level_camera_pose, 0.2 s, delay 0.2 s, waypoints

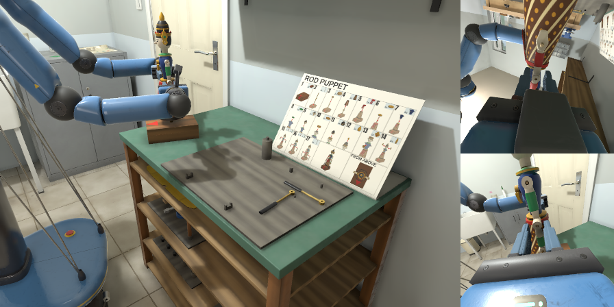R -218 294 1116, -28 0 96, 96 1 28, 28. L -261 293 1256, 29 0 -96, 96 0 29, 28. Base. Camera 520, 0 45 89, 100 0 0
R445573529472500596596501528028 L435573564529500404596500529028 B500500500

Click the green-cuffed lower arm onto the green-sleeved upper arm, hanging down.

R446573527472500596596501528028 L434573566529500404596500529028
